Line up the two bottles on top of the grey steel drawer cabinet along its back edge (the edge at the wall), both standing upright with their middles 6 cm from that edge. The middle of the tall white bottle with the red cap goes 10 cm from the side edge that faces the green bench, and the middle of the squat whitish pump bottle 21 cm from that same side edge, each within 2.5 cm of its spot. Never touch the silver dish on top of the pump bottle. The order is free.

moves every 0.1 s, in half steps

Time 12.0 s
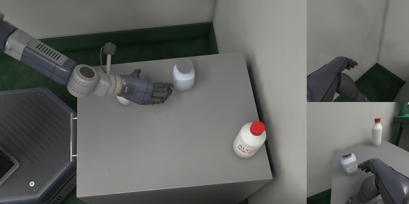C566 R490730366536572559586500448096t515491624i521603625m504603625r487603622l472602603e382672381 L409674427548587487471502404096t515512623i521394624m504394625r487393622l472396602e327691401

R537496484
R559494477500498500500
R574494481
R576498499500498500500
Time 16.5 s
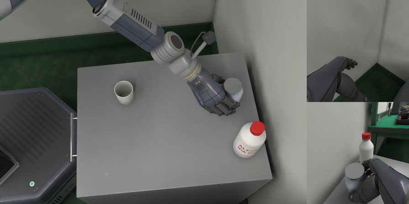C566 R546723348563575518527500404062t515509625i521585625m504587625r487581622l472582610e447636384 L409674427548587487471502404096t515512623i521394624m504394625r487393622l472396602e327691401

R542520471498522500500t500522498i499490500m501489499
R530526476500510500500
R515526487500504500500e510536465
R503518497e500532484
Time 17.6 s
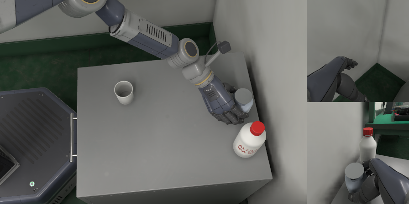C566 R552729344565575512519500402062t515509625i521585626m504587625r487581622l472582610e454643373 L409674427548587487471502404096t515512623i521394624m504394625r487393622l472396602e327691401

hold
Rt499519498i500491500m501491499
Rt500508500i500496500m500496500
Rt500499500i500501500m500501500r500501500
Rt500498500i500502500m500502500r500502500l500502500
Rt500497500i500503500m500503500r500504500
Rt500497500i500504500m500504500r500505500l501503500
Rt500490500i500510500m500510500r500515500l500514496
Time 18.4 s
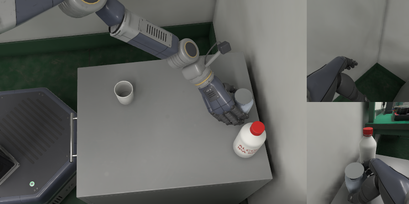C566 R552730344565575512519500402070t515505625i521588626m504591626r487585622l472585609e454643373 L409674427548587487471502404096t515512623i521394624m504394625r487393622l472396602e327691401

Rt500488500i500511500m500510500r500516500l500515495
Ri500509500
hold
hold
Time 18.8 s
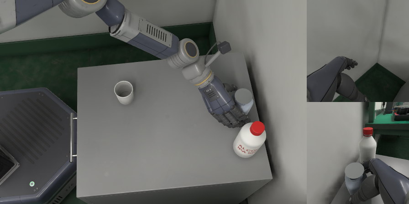C566 R552730344565575512519500402092t515493625i521601626m504600626r487600622l472599605e454643373 L409674427548587487471502404096t515512623i521394624m504394625r487393622l472396602e327691401

R490490498
R481480495
R470466495
R461454493
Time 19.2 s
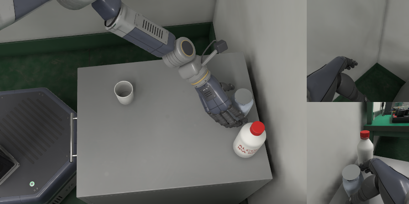C566 R548726343565575512519500402093t515493625i521601626m504601626r487601622l472600605e452639378 L409674427548587487471502404096t515512623i521394624m504394625r487393622l472396602e327691401

R453442491
R445434489
R443434491
R447440490
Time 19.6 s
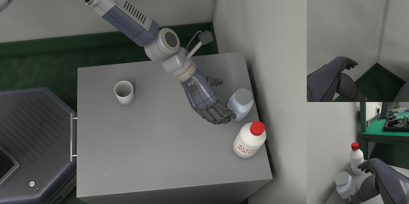C566 R537713341565575513519500402093t515493625i521601626m504601626r487601622l472600605e445628389 L409674427548587487471502404096t515512623i521394624m504394625r487393622l472396602e327691401

R457452490
R471466493
R484482496
R492492498
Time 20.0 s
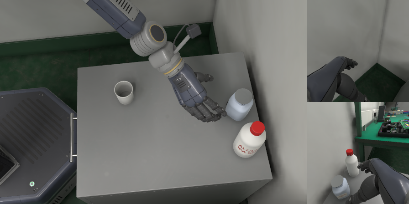C566 R531706340565575512519500402093t515493625i521601626m504601626r487601622l472600605e440622393 L409674427548587487471502404096t515512623i521394624m504394625r487393622l472396602e327691401

hold
hold
hold
hold
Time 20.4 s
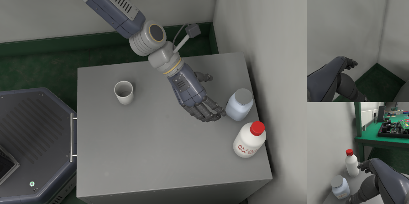C566 R531705340565575512519500402093t515493625i521601626m504601626r487601622l472600605e440621394 L409674427548587487471502404096t515512623i521394624m504394625r487393622l472396602e327691401

hold
hold
hold
hold
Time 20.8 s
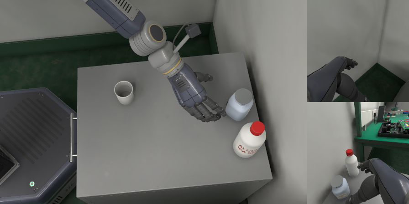C566 R531705340565575512519500402093t515493625i521601626m504601626r487601622l472600605e440621394 L409674427548587487471502404096t515512623i521394624m504394625r487393622l472396602e327691401

done
